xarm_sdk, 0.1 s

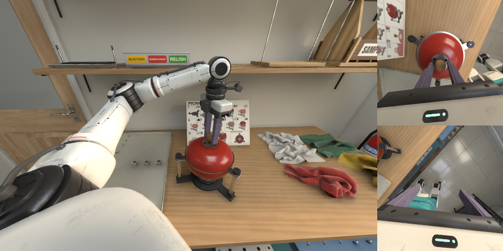R 336 -161 1258, 0 0 -100, 0 -100 0, 128. L 466 333 1091, 0 0 -100, -29 -96 0, 44. Base. Head 50 30. Camera 128 69 1388, 56 66 -50, 77 -64 0
right.set_servo_cartesian([336.1, -161.3, 1257.9, 180.0, 0.0, 0.0])
right.set_gripper_position(850)
left.set_servo_cartesian([466.4, 333.0, 1091.2, -179.8, 0.1, -16.7])
left.set_gripper_position(295)
base.move(0.0, 0.0, 0.0)
head.move(50.0, 29.9)

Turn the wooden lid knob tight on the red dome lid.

right.set_servo_cartesian([336.1, -161.3, 1257.8, 180.0, 0.0, 0.0])
left.set_servo_cartesian([466.4, 333.0, 1091.3, -179.8, 0.1, 10.3])
